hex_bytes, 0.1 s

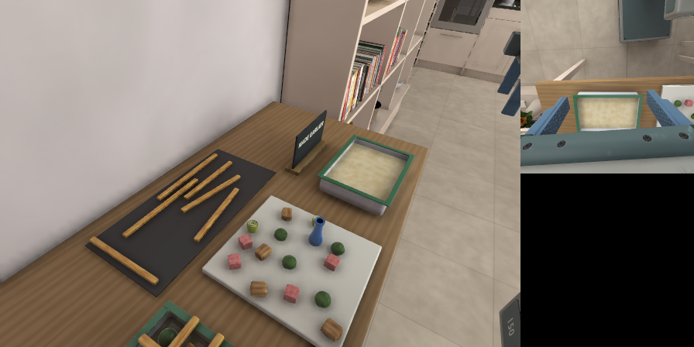R 501 225 559, 0 100 0, -49 0 -87, 110. Base. Camera 537, 3 62 79, 100 -4 0

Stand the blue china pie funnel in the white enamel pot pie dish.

7FF8008008018007FF5D1800800800
